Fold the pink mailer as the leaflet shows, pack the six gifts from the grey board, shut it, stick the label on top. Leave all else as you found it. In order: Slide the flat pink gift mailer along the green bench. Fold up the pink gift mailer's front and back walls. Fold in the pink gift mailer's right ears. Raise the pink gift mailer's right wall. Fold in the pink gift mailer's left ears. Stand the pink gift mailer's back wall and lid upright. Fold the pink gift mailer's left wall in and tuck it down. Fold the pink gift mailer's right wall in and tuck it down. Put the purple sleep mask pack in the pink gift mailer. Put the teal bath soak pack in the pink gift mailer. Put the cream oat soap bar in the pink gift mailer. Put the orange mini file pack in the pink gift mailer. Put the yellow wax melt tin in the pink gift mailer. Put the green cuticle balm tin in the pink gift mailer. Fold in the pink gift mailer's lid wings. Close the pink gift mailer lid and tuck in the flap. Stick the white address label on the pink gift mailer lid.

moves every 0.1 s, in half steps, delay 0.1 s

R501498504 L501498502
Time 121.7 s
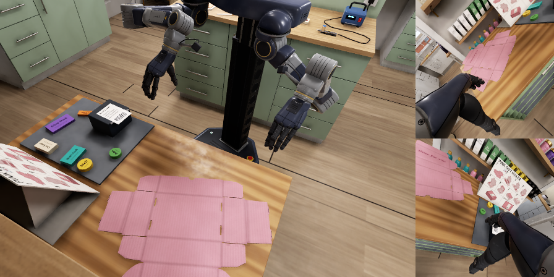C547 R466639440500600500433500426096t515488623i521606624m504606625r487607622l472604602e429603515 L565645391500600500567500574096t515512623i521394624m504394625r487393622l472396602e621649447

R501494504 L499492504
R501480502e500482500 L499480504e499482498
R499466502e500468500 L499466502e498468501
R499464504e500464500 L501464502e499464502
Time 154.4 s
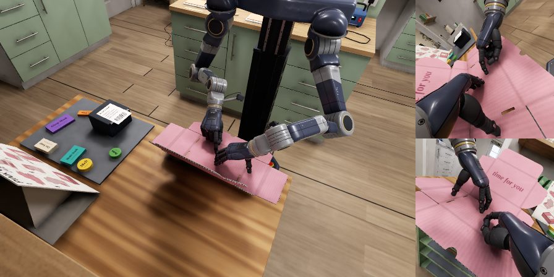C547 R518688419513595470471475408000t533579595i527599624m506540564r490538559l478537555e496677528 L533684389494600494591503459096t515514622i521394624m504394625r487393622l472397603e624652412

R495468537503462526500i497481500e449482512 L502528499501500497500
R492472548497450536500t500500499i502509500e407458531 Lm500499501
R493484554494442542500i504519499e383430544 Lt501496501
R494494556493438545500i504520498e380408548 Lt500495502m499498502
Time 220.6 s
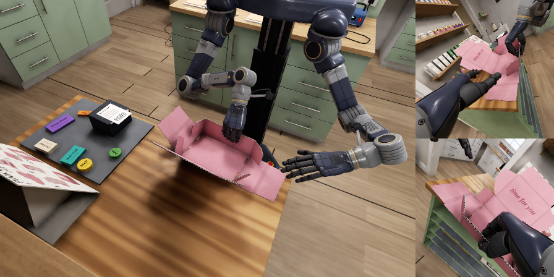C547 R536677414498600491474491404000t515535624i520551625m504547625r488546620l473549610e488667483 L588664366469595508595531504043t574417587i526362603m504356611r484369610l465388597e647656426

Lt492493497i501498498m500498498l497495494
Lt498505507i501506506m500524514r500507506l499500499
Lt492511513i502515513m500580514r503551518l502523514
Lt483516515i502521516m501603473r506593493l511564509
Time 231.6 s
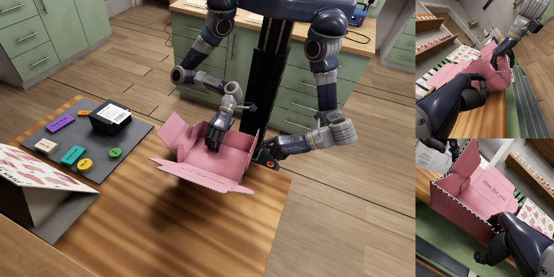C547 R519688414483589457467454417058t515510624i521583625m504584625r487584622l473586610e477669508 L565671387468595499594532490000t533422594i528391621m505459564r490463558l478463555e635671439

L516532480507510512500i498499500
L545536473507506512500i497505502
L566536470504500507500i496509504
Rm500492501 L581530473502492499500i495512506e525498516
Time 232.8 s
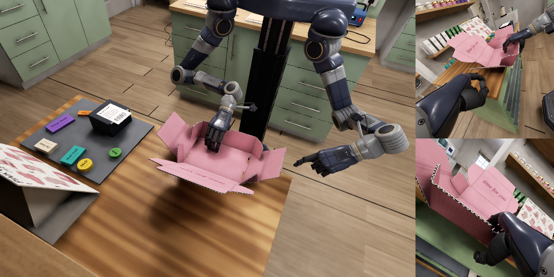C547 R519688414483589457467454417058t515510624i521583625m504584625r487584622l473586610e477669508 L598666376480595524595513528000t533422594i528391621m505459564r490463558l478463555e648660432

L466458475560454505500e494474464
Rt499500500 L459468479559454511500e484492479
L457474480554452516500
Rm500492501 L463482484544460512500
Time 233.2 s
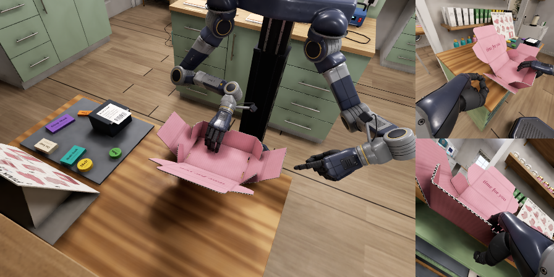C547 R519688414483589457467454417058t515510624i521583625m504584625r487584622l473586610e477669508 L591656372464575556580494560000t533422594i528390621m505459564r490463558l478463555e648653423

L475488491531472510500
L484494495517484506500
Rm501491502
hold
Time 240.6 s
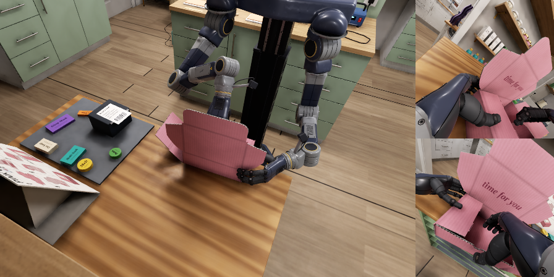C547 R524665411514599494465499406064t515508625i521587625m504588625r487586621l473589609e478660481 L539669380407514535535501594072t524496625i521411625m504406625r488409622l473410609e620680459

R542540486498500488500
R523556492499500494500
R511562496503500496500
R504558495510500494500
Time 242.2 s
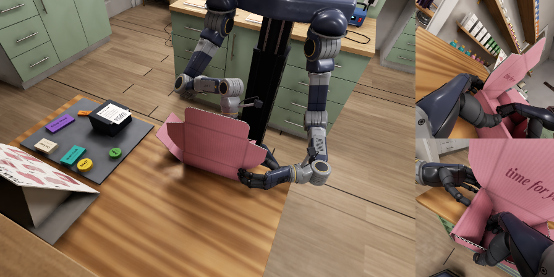C547 R535681405529596506464517408065t515507625i519587626m504587626r487586622l473589609e485663480 L543670378419513558559508581073t527497624i521411625m504406625r488409622l473409609e623675443

R535502490t501519499i502491500m501493499l500496500
R527506492t502524497i501488499m501492499l499500499 L495508507497496499500
R521506493t502513498i501494499m500497499l499503498 L493508508497492499500
R517506490i501496500m500495500r501494500l499498498 L493508508498488501500
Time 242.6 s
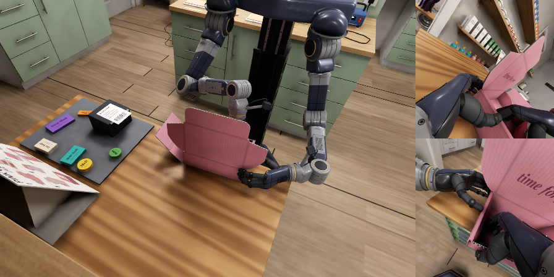C547 R543681403529595506465517408050t512516624i520580626m504581625r487582622l474581611e488662476 L543670379418513556557508582072t527496624i521411625m504406625r488409622l473409609e622676445

R519506489t505506499i501500500m500498500 L490510510497488499500
R516506491t504504500i501502500 L488510511497488499500
R509504495t504503500i500503500m500501500 L487510514t488498501i500503501m500502500
R508506498t504503500i501505500 L485510515497494499500t488505501i500492500m500498500r500495500l500493497
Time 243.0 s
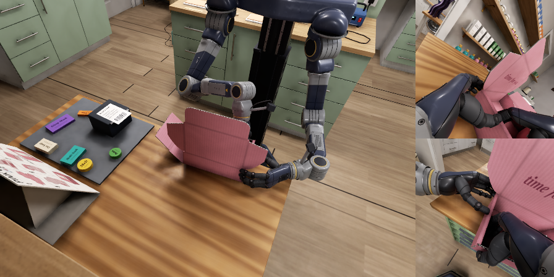C547 R545681401529596506465517408048t511514624i520576625m504577625r488576621l473578610e489661474 L543670378414513550551508586073t527497624i521412625m504406625r488409622l473409609e622678449

R508508498t504502501m500502501 Lt488498501i500502500m500501500r499500500l499500500
R506512499502498499500t503502501i502506501 Lt488505500i500494500m500497500r500496500l500494498
R506516499 Lt487507500i500495500r500497500
R506518499502498499500t502502500 Lt485509499i501494500
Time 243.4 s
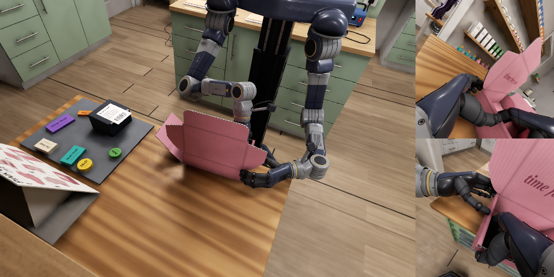C547 R546682401529596506465516408049t513512624i519576624m504577624r488575621l473579609e489661473 L544670378414513549550508586074t527496625i521409626m504406625r487407622l473408608e622678450

Lt487511499i500498500
R506518499503498498500t502502500 Lt486512498l499498499
Ri502506500 Lt484513498
R498500501500500500500 L498500501500500500500t483513497
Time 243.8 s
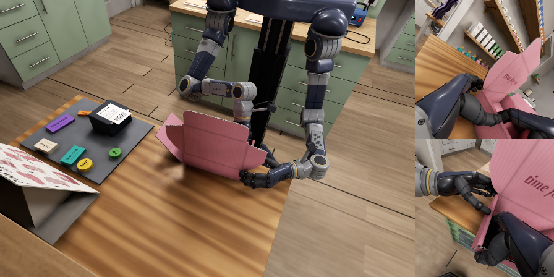C547 R546682401528596505464515408051t513511624i519576625m504576624r488573620l473579609e489661473 L544670378413513548550508586079t526497625i521403626m504404625r488403622l473404607e622678449

Lt481514497
Lt480511496
Lt479508496
Lt477507496
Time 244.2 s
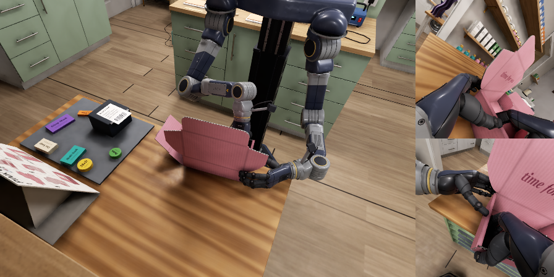C547 R545681401527596505464515408053t514511624i520581625m505577625r488575621l473579609e489661473 L543669378414512549550507586086t523504625i521403626m504404625r488403622l473405607e622678449

Lt476507496
R504510500503500498500 L496516509495498498500t475506495
R511518499505498497500 L488524520490496499500t475506495
R514520501 L487526521489498497500
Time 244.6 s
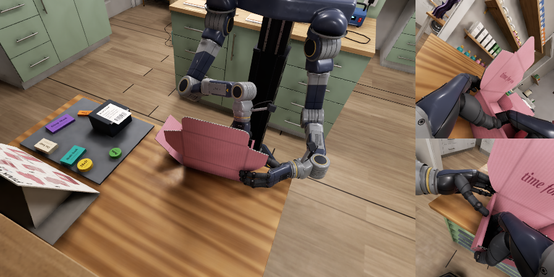C547 R545682401527596505464515408053t514511624i521581625m504577625r488575621l473579609e490661473 L543668378413512548549507587085t521504625i521403626m504404625r488403622l473405607e622678449

R513520502m500503501 L485526518492500498500t471506494i500501500
R511520503504498495500 L484524516
Lt470508494
Li500502500
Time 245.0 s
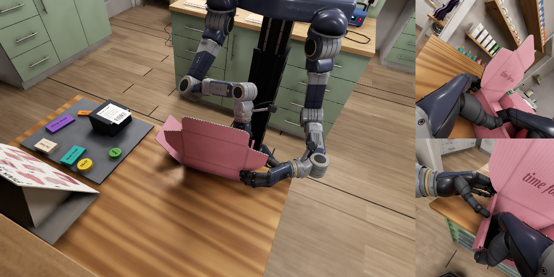C547 R546682401527596505464515408054t514510624i520581625m504577624r488574620l473579609e490661473 L544669378413512547549508587084t525502624i521402625m504404625r488403622l473405607e621678450

R508520502505496497500 L487520514494502497500
R505520504505494497500 L491516512499506494500t469508494i500503500
R499520507505492497500 L497508511509506488500t470509494
R496520509505490497500 L500498509521502484500
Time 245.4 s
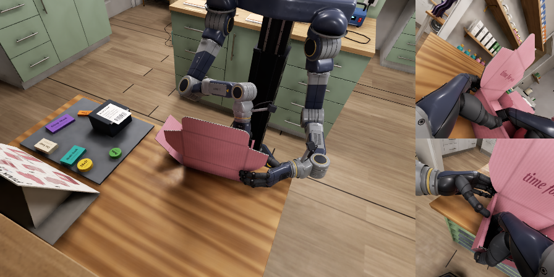C547 R546682401527596506466515407054t514510624i520581625m504577624r488574620l473579609e490661473 L543669379414513550551505586084t524502625i521402625m504404625r488403622l473405607e622677449

R493520508505492497500 L500496512516490487500t476510494
R493520508 L495494512504478495500t499499500
R493518508505498497500 L494502510490478503500t513494504i500503501
R495518507 L497512506476486511500t515493505
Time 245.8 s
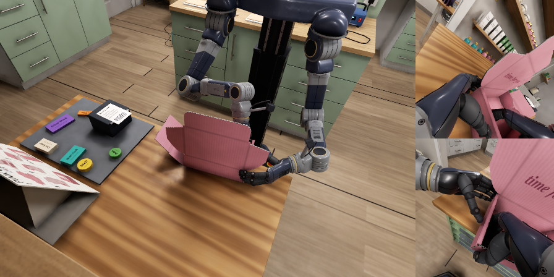C547 R545682401527596507470515406054t517511624i520582625m505577624r489574620l473579609e489662474 L543669380413515547546490588092t498510620i521404625m504402625r488402622l473405607e622679453

L496514505476494511500t514492504
L490512503485496506500t511490503
L489506504493498504500t508488502
Lt505486502
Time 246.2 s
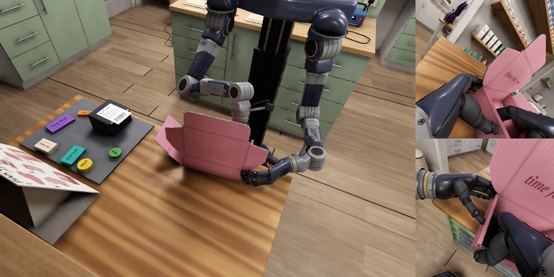C547 R545682401527596507471515406054t516511624i520582625m505577624r488574620l473579609e488662475 L544671380409515540541505591092t514511623i521404626m504404625r488403622l473404607e620680458

Lt504485502
L489502504t504485502
Lt503484502
Lt503483502
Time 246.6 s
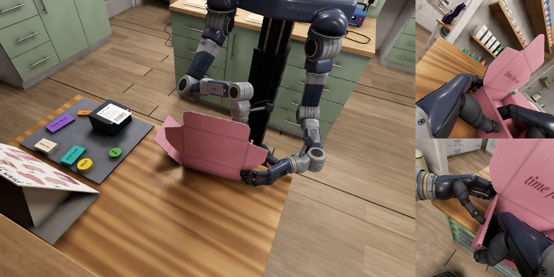C547 R544682401527596507470515406054t516511624i520582625m504577624r488574620l473579609e488662475 L544671381410515541542507591090t516508623i521403625m504404625r488403622l473404607e620680457

Lt503482502i499503500
R499516507 L488504502497498502500t502481502
R495514507506498494500 L488506500493504504500t502480502i499504500
R492506507 L488506500492506502500
R490496508504498495500 L491506500492506502500t500484502
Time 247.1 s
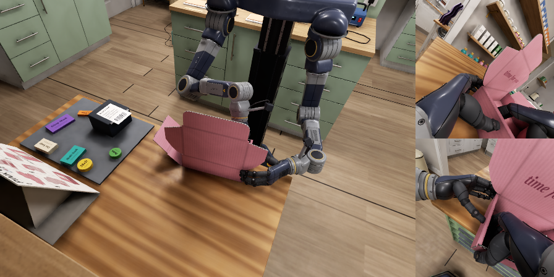C547 R544682401528596507471516406054t516512624i520583625m504578624r488574620l473579609e488662475 L544672380411514543544510589085t518503624i521403625m504404625r488403622l472404607e620679456

R497488506 Lt499488501
R505486502 L494500506498496501500t498494500i500503501
R514488501 L497500506498492501500t497498500
R520494498 L495502507498490501500t496500500
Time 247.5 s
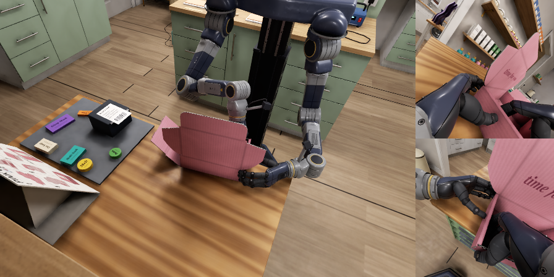C547 R542680402529595509471518406054t515512624i519583625m504580625r488576621l473579609e488661475 L543672380412514545547513587073t519492626i521404625m504404625r488403622l472404607e620679454

R521496497 L491502509499490498500t495502500
R520496498498496497500 L488502511499492498500t494503500i500501501
R517498497 Lt495504499
R517500497 Lt495505499i500498500
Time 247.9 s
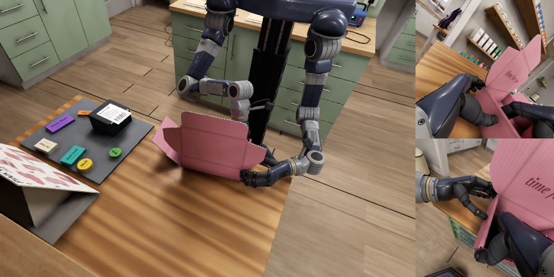C547 R544680402529595510470519406054t515512624i516583625m504580625r488576622l473579609e489661473 L544672380409515540542513590075t517495625i521406626m504404625r488403622l472404607e619680457

R515502498 L484506513t495505499i500498499
R515506498497494499500 Lt496506499i500498499
R513510499 Lt498505500
R514516501 Lt499504500
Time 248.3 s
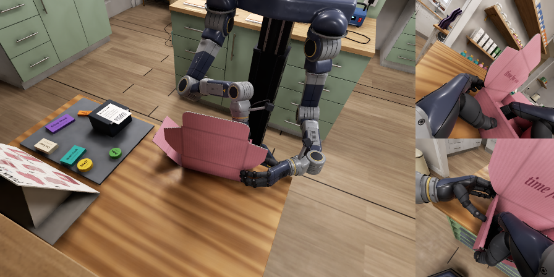C547 R544681401528595509470518406055t515511624i516582624m504580625r488576622l473579609e489661474 L543672380410515540542513590081t513500624i521404626m504404625r488403622l472404607e619680457

R514518501 Lt500503500
R514520501502494499500 Lt502501500
R514522501e499498498
Lt503501500
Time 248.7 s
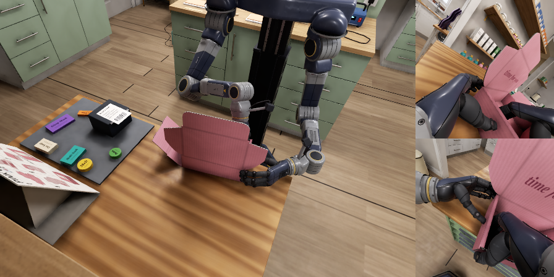C547 R544682401527596507470516406054t515510624i516581624m504578624r488575621l473579609e489662474 L543672380410515540542514590085t512503624i521404625m504404625r488403622l472404607e619680457

Lt503501500
Lt504500500
Lt504500500
Lt505500500
L489502509
R514520504 L490498506506504499500t506500500
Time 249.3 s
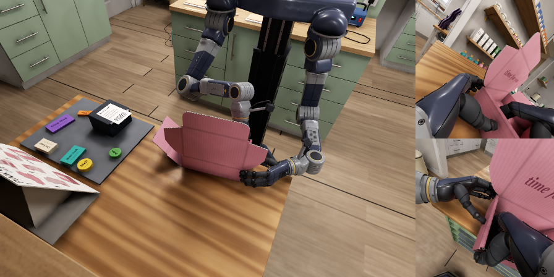C547 R544682401527596507470515406054t515510624i516580624m504578624r488574621l473579609e488661474 L543672380410515540542514590085t512504624i521404625m504404625r488403622l472404607e619680457

R510520506505492497500 L493494504513514495500t506499501
R504520507 L495484503525508488500
R499520510505492497500 L497474504536496482500t505498501
R497520511 L495476507532484484500
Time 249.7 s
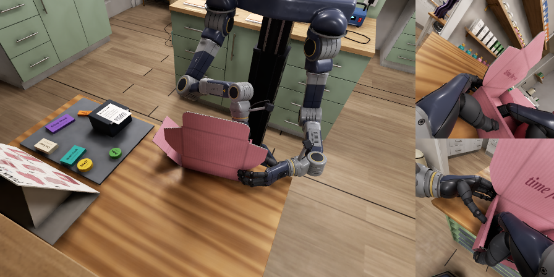C547 R544682401527596507471515405054t516510624i517581624m504578624r489574621l473579609e488661474 L542671381413515548549502587086t515505624i521403625m504404625r488403622l472404607e621679452

R494520510 L491484509520476491500t504497501
L493492508509480495500t498499500
Lt496500500r500502500
L499496503m500502500r500503500
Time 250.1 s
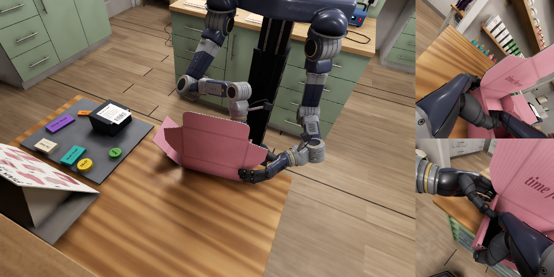C547 R543682402527596507473515405054t517511624i519582625m505578624r489574621l473579609e487662476 L541668381409515539536484592085t518502625i521404625m504402625r487401621l472404607e620680458

Lr500504500
Lm500503500
L499502503r501505501
L499504503
L499510503m500503500r501505501
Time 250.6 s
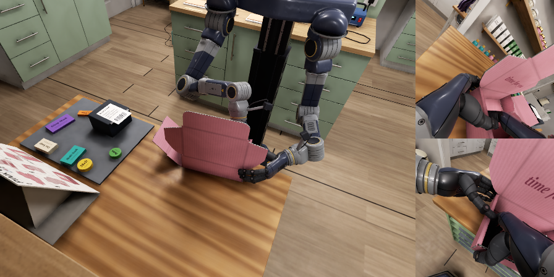C547 R543682402527596508474515405054t517511624i519582625m505578624r489574621l473579609e487662476 L541668382409515538535483592085t515503625i521404625m504402625r487401621l472404607e620680458

L499516503m500503500
L497518504r500505501
L497520502502500499500
L497518502t495499499r499505500
